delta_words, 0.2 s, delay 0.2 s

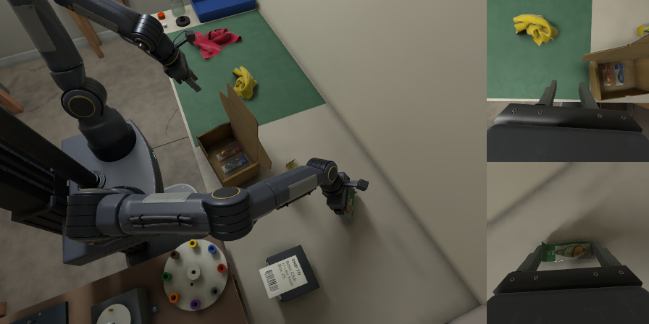R 321 790 259, 59 79 -17, -28 0 -96, 96. L -194 599 643, 37 92 12, 30 1 -95, 43. Base. Camera 820, -4 88 48, 100 4 0

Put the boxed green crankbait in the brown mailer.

R left 65 up 40 near 12 tipnear 1 ccw 6 tipleft 1 close 2 L away 1 tipaway 0 B500500500
